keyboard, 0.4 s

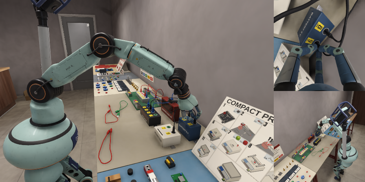R 289 375 656, 45 87 19, 79 -49 36, 5, tips 0 -16 147, 5 3 142, -9 4 146. Base. Camera 499, 0 33 94, 100 1 0

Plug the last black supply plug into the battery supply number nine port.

> z29 thumb 0 -8 0 index 17 11 5 middle -20 13 2
